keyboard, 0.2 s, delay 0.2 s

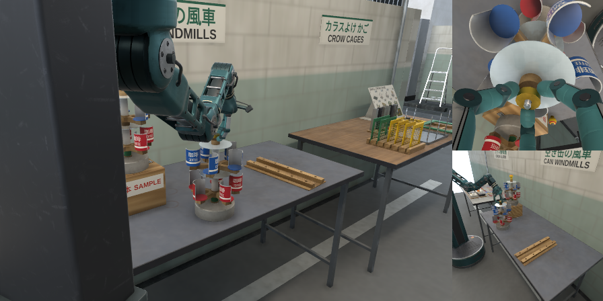R -28 328 1155, -22 97 11, -44 0 -90, 27, tips 0 -20 153, 19 11 153, -19 11 153. Base. Camera 643, 1 32 95, 100 -2 0

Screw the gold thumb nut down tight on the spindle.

> e2 x18 thumb 0 1 0 index -1 -1 -1 middle 1 -1 -1
